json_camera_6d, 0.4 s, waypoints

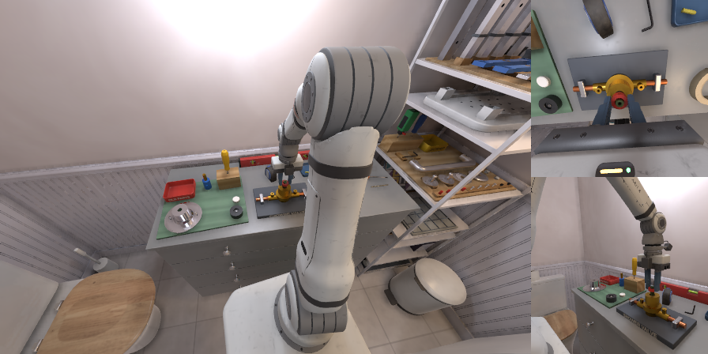R 81 19 742, 1 71 70, 99 -12 11, 28. Base. Camera 664, 0 -71 -70
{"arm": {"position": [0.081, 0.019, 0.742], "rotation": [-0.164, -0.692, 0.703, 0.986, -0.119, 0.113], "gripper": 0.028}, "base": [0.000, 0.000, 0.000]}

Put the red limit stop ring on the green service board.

{"arm": {"position": [0.044, 0.002, 0.708], "rotation": [-0.164, -0.693, 0.702, 0.986, -0.119, 0.113], "gripper": 0.002}, "base": [0.000, 0.000, -0.001]}
